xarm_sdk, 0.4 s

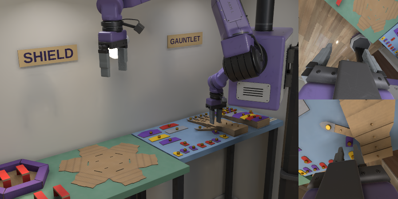R 305 -354 68, 1 0 -100, -64 -77 0, 30. L 444 382 467, 0 0 -100, 0 -100 0, 94. Base. Camera -135 1314 687, 42 -86 -28, -90 -44 -2
right.set_servo_cartesian([305.4, -354.0, 67.6, -179.8, -0.2, -39.5])
right.set_gripper_position(275)
left.set_servo_cartesian([444.5, 382.3, 466.9, 180.0, 0.0, 0.0])
left.set_gripper_position(850)
base.move(0.0, 0.0, 0.0)

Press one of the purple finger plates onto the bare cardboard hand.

right.set_servo_cartesian([301.3, -353.6, 53.7, -179.9, -0.2, -51.9])
left.set_servo_cartesian([444.8, 382.6, 467.0, 180.0, 0.0, 0.0])
